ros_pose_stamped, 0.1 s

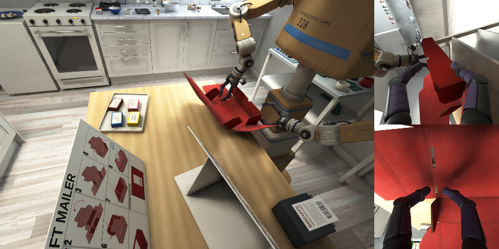R 386 -120 868, 37 -3 -93, 8 100 0, 24, tips 0 -21 146, 0 19 147. L 249 82 896, 25 -94 -24, 14 28 -95, 59, tips 0 38 146, 0 -38 147. Base. Camera 859 628 1465, -25 -67 -70, -96 28 6
right_pose: {position: {x: 0.3856, y: -0.1202, z: 0.8684}, orientation: {x: 0.039, y: 0.981, z: -0.008, w: 0.191}}
right_gripper: {position: 0.0236}
right_thumb: {thumb_x: 0.0000, thumb_y: -0.0212, thumb_z: 0.1463}
right_index: {index_x: 0.0000, index_y: 0.0189, index_z: 0.1468}
left_pose: {position: {x: 0.2488, y: 0.0817, z: 0.8963}, orientation: {x: -0.020, y: 0.788, z: -0.599, w: 0.142}}
left_gripper: {position: 0.0594}
left_thumb: {thumb_x: 0.0000, thumb_y: 0.0381, thumb_z: 0.1463}
left_index: {index_x: 0.0000, index_y: -0.0379, index_z: 0.1469}
base: {forward: 0.0000, left: 0.0000, turn_left: 0.000}

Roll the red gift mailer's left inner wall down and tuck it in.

right_pose: {position: {x: 0.3875, y: -0.1222, z: 0.8751}, orientation: {x: 0.032, y: 0.981, z: -0.007, w: 0.191}}
right_gripper: {position: 0.0241}
right_thumb: {thumb_x: 0.0000, thumb_y: -0.0207, thumb_z: 0.1462}
right_index: {index_x: 0.0000, index_y: 0.0196, index_z: 0.1470}
left_pose: {position: {x: 0.2491, y: 0.0817, z: 0.8961}, orientation: {x: -0.020, y: 0.788, z: -0.599, w: 0.142}}
left_gripper: {position: 0.0589}
left_thumb: {thumb_x: 0.0000, thumb_y: 0.0379, thumb_z: 0.1463}
left_index: {index_x: 0.0000, index_y: -0.0376, index_z: 0.1469}
base: {forward: 0.0000, left: -0.0001, turn_left: 0.000}
